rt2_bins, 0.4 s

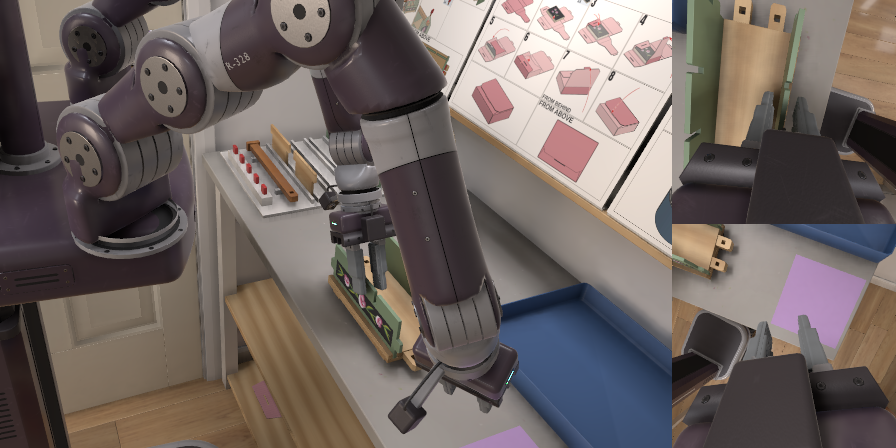R 406 -428 183, 40 30 -87, 60 -80 0, 34. L 416 -104 91, 5 -40 -91, -99 -12 0, 26. Base. Camera 54 -876 734, 30 79 -53, 95 -32 7

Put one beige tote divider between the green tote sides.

0 128 128 128 128 128 128 164 131 179 154 126 128 127 184 128 128 128
